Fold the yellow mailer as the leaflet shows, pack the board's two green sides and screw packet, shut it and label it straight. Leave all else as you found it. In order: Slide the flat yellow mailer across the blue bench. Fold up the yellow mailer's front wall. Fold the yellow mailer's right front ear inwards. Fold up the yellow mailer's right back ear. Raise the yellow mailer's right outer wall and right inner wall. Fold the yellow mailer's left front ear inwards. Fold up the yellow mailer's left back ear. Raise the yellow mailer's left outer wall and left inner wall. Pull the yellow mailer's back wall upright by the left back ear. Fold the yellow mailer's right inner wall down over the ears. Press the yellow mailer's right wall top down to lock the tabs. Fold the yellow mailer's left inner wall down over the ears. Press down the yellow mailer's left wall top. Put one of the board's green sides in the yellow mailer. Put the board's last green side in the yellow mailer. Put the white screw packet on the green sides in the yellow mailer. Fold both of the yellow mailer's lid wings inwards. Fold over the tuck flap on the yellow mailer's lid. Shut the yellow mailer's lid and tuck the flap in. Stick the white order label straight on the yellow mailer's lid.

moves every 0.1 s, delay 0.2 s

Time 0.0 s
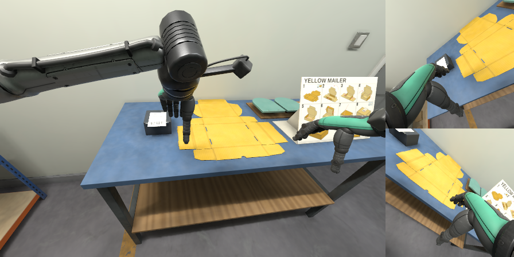C537 R585564319500600500481500598096t515488623i521606624m504606625r487607622l472604602e613496216 L492553329500600500521500402096t515512623i521394624m504394625r487393622l472396602e418521278 E488525

hold
R500497499 L500497499
R500491499e506500498 L500491499e503504500
R500484499501500500500e510496498 L500483499501500500500e505503499
R500477499e512489499 L501476498e506497497
R500473498e510486500 L501473498e507492496
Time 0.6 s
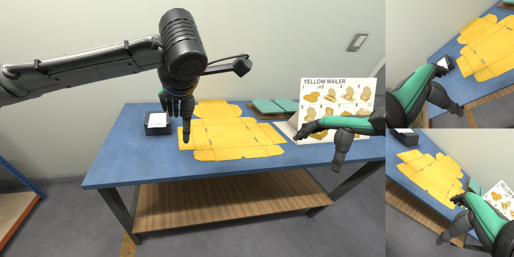C536 R585564319500600500481500598096t515488623i521606624m504606625r487607622l472604602e614498216 L492553329500600500521500402096t515512623i521394624m504394625r487393622l472396602e418522278 E488525

R500472499e509485500 L500472499e507489495
R500476500e508484501 L500477500e506488495
R500477501e507483501 L500477501e505487494
R500479501e506482502 L500480501e505487494
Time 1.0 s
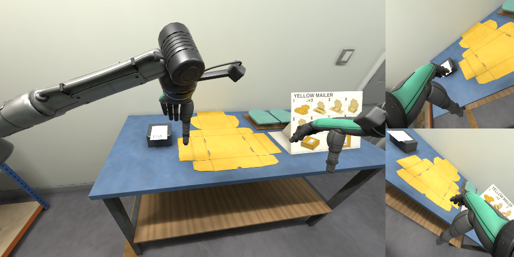C533 R584564325500600501480499598096t515488623i521606624m504606625r487607622l472604602e617505221 L491553334500600501521501402096t515512623i521394624m504394625r487393622l472396602e419532282 E488525

R500480500e506482502 L500480500e504486494
R500479499e505482501 L500478500e505486494
R500479500e505482501 L500478500e505486495
R500480500e505483502 L500481500e505487495
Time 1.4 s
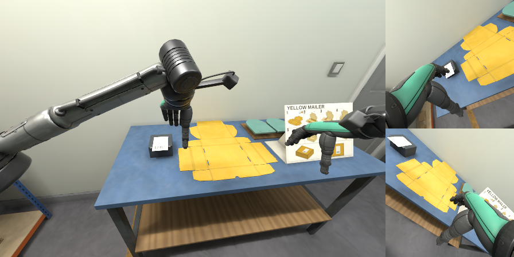C531 R583566329500600501480499598096t515488623i521606624m504606625r487607622l472604602e618509227 L490555339500600501521501402096t515512623i521394624m504394625r487393622l472396602e420537284 E488525

R499479501e505483502 L500480500e505487495
R500479500e504482502 L500480501e506488495
R500480500e504482502 L500481501e507490495
R500483500e504481503 L500484500e506492495
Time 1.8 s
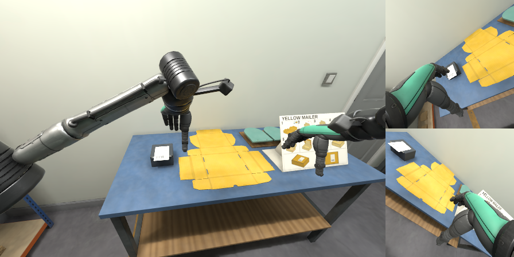C529 R582568333500600501480499598096t515488623i521606624m504606625r487607622l472604602e620512231 L489557343500600501521501402096t515512623i521394624m504394625r487393622l472396602e422542286 E488525

R499489501e503486504 L500490500e506499496
R500496501499500500500 Le506506498
R500501500 L499501501499500500500
hold
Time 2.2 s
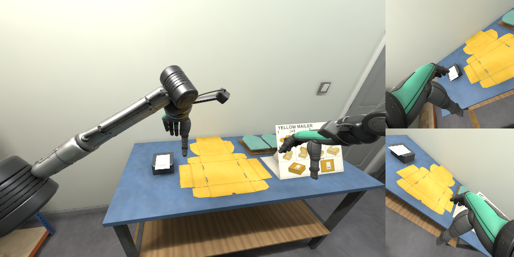C527 R581571337500600501480499598096t515488623i521606624m504606625r487607622l472604602e620514236 L489561346500600501521501402096t515512623i521394624m504394625r487393622l472396602e424548287 E488525

hold
hold
B500499500
B504494499
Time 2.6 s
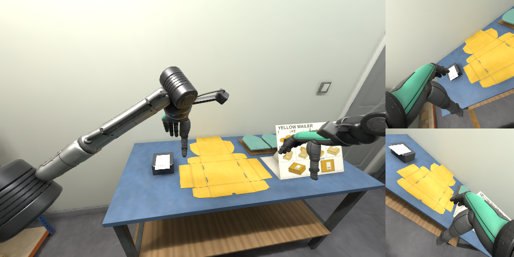C527 R581572336500600500480500598096t515488623i521606624m504606625r487607622l472604602e621514236 L488561346500600500521500402096t515512623i521394624m504394625r487393622l472396602e425549287 E488525

B509485498
L502500502 B516475497
B522465496
B528456494
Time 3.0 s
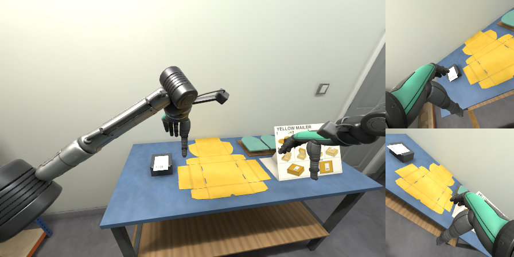C527 R582571337500600501480500598096t515488623i521606624m504606625r487607622l472604602e622514237 L489560346500600500521500402096t515512623i521394624m504394625r487393622l472396602e426549288 E488525

B531449493
B534445493
B536443492
R500499500 B537441492
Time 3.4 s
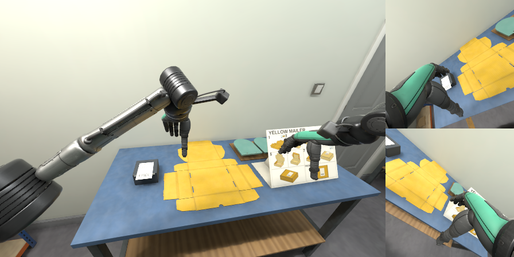C527 R582571336500600500480500598096t515488623i521606624m504606625r487607622l472604602e618514234 L488561346500600500521500402096t515512623i521394624m504394625r487393622l472396602e422549284 E488525

B536442492
B534445493
B531450493
B527457494
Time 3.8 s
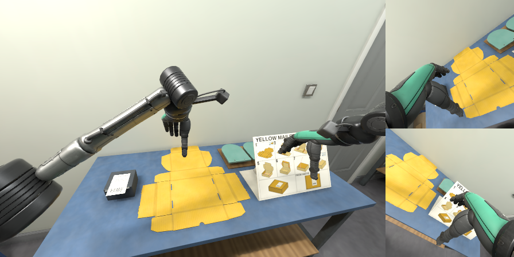C527 R581571336500600500480500598096t515488623i521606624m504606625r487607622l472604602e618514233 L488561346500600500521500402096t515512623i521394624m504394625r487393622l472396602e422549284 E488525

B522465496
B516474497
B510484498
hold
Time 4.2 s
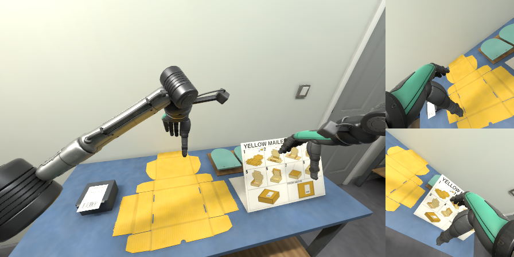C528 R581572336499600500480500598096t515488623i521606624m504606625r487607622l472604602e620514235 L488561346499600500521500402096t515512623i521394624m504394625r487393622l472396602e424549286 E488525

hold
hold
hold
hold
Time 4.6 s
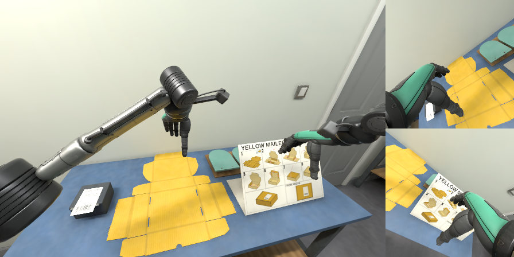C527 R581571337500600500480500598096t515488623i521606624m504606625r487607622l472604602e621514236 L488561346500600500521500402096t515512623i521394624m504394625r487393622l472396602e425549287 E488525

hold
hold
hold
hold
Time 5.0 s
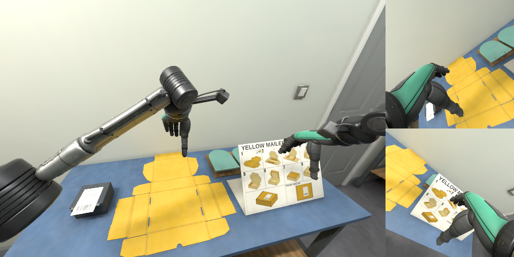C527 R581571336500600500480500598096t515488623i521606624m504606625r487607622l472604602e620514235 L488561346500600500521500402096t515512623i521394624m504394625r487393622l472396602e425549287 E488525

E502504
E510524
E522554
E534582
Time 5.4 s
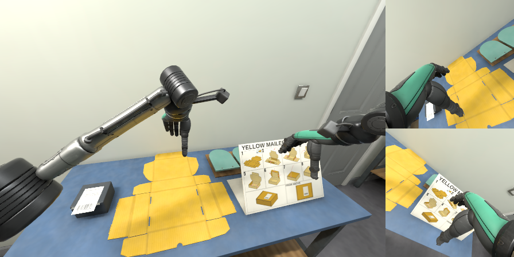C528 R582571336500600500481500598096t515488623i521606624m504606625r487607622l472604602e621514235 L489560346500600500521500402096t515512623i521394624m504394625r487393622l472396602e425549288 E488525

E539595
E536586
E524558
hold
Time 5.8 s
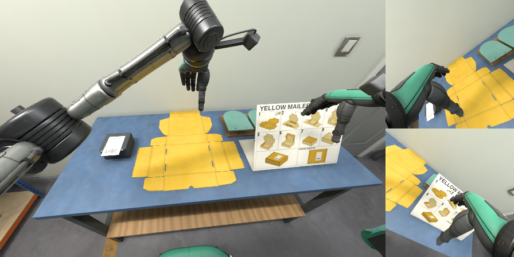C546 R595565328500600500493500600096t515488623i521606624m504606625r487607622l472604602e621508223 L504554350500600500508500400096t515512623i521394624m504394625r487393622l472396602e433543299 E496543

hold
hold
hold
hold
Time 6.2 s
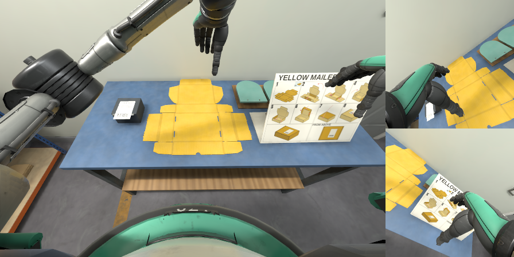C554 R601562324500600500499500600096t515488623i521606624m504606625r487607622l472604602e620505218 L511551351500600500502500400096t515512623i521394624m504394625r487393622l472396602e438540305 E499552

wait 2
Li499500500m500507500r500502500
Li497500500m500533494r500520501l501508504
Li495500500m501556473r501552487l503537506
Li495500500m502552456r502563457l507561486
Lm502530460r502544447l507556457
Lm501509477r502516459l505528452
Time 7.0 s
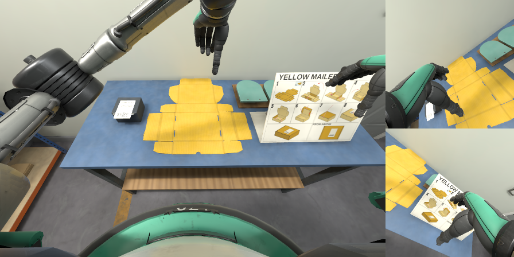C555 R601562324500600500499500600096t515488623i521606624m504606625r487607622l472604602e620505217 L511551351500600500502500400087t515512623i518394624m504426619r488416622l473407607e438540305 E499552

Lm501502492r501502485l501504470
Lm500501494r500500498l500500493
Lr500500498l500500498
Lm500500497r500500498l500500498
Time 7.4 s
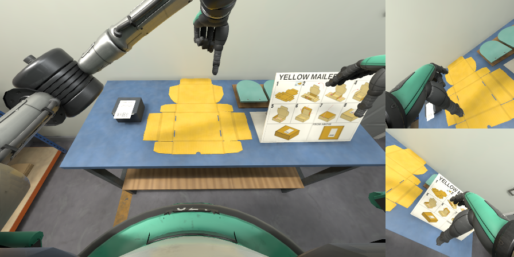C554 R601562324500600500499500600096t515488623i521606624m504606625r487607622l472604602e620505217 L511551351500600500502500400072t515512623i515395624m506456579r490460569l479461562e438540305 E499552

Ll500500498
Ri499500500m500491500r500498500 Lr500500498l500500499
Ri497500500m500470494r500475500l501490505
Ri495500500m501447474r501445484l504460505
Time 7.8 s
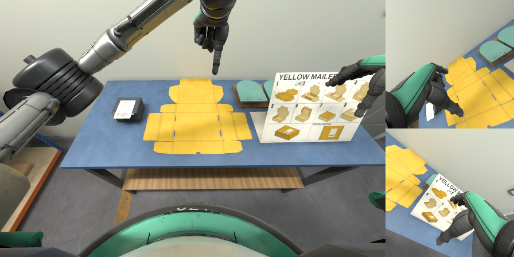C555 R601562324500600500499500600096t515488623i521606624m504606625r487607622l472604602e620505217 L511551351500600500502500400072t515512623i515395624m506457574r490460568l479461560e438540305 E499552

Ri495500500m502448453r502440459l507437484
Rm502468456r503460446l506447458
Rr501486460l503474456
Rr501498482l501496471
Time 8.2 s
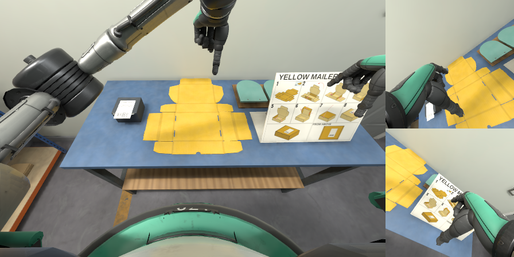C555 R601562324500600500499500600077t515488623i517605624m505554601r488554607l476565607e620505217 L511551351500600500502500400072t515512623i515395624m506457574r490460566l478461560e438540305 E499552

hold
Rm500500499r500500498
Rr500500499l500500498
hold
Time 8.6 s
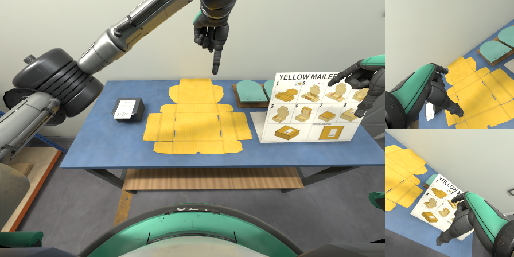C554 R601562324500600500499500600072t515488623i515605624m506544575r490540567l479539562e620505217 L511551351500600500502500400072t515512623i515395624m506457574r490460566l478461560e438540305 E499552

hold
R485505504500499500500 L490514506500501500500e485500499
R469511508499498500500 L480528513499502500500e473505496
R456516512 L471539519498503500500e468514493
R451517514499498500500 L468541520498503500500e469520490
R450520516499497500500 L467545521498503500500e471521489
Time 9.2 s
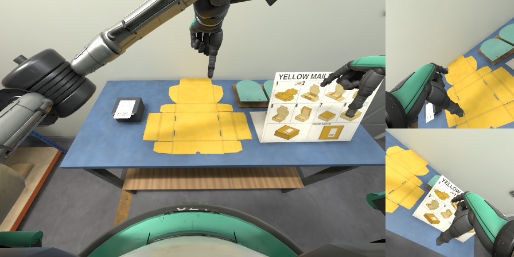C554 R597563325500600500498500600072t515488623i515605624m506544574r490540566l478539560e621506221 L509555353499600500501500400072t515512623i515395624m506457574r490460566l478461560e432541305 E499552

R453520518499497500500 L469544521499503500500e475523487
R457523521499497500500 L469544520499503500500e478523486
R462526526499497500500 L469543520499503500500
R465529530499497500500 L468544521498503499500
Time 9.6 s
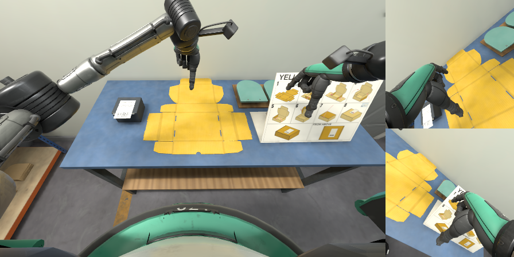C555 R578571331500600498495502600072t515488623i515605624m506544574r490540566l478539560e626523238 L496572361499600497497497400072t515512623i515395624m506457574r490460566l478461560e421549300 E499552

R468531533499497500500 L468544521498504499500
R473532535499497499500 L467544521499504500500
R477534537499497499500 L468543520499503500500
R481535538500497500500e473524530 L468544520499503500500
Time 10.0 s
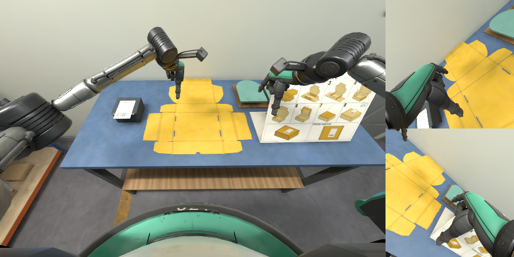C554 R561584343500600495491505599072t515488623i515605624m506544574r490540566l478539560e619551259 L482593370500600494491494401072t515512623i515395624m506457574r490460566l478461560e414556295 E499552

R483535539500497500500e474519527 L470543520499503500500
R484535539500497500500 L472539519499503500500
R484535540500497500500 L477531516
R484535540500497500500 L486518509
